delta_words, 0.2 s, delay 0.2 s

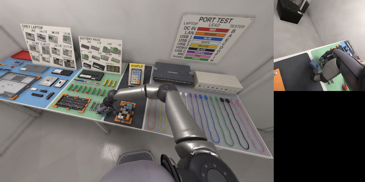R -226 606 271, 0 100 0, -98 0 -19, 15, tips 14 20 91, 14 59 92, 5 36 62, -8 34 56. Base. Head -8 52. Camera 616, 0 79 61, 100 0 0

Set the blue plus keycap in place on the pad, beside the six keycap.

R right 1 down 5 tipaway 0 close 5t500502500i501496500m500500500r500500500 B500500500
